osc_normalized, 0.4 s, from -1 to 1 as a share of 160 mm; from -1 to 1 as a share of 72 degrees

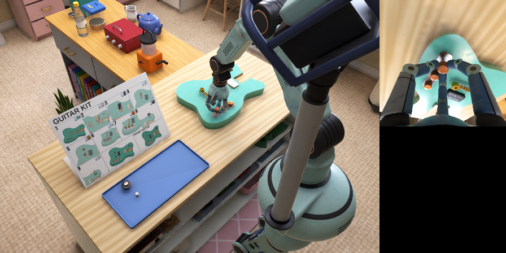R 455 -67 78, 0 0 -100, 100 -5 0, 18, tips 0 -17 146, 15 9 146, -15 8 146. Base. Camera -225 743 1105, 49 -47 -74, -68 -73 1

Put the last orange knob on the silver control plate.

[0.000, 0.000, -0.017, 0.000, 0.000, 0.000, 0.96, 0.000, 0.000, 0.000, 0.000, 0.000, 0.000, 0.000, 0.000, 0.000, 0.000, 0.000, 0.000]
